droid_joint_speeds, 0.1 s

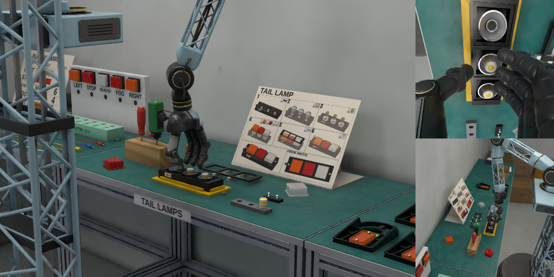R joints 27 70 10 131 17 -27 -38, 438 -92 79, 9 0 -100, 100 -1 9, 33, tips 0 -30 176, 30 27 178, 0 27 178, -30 27 178. Torso joints 773. Camera -1049 -1587 669, 71 67 -24, 69 -73 0

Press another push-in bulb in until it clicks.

[0.05, 0.05, 0.00, 0.05, -0.07, -0.09, 0.01, 0.78, 0.000, 0.000, 0.000, 0.000, 0.000, 0.000, 0.000, 0.000, 0.000, 0.000, 0.000, 0.000, 0.001]
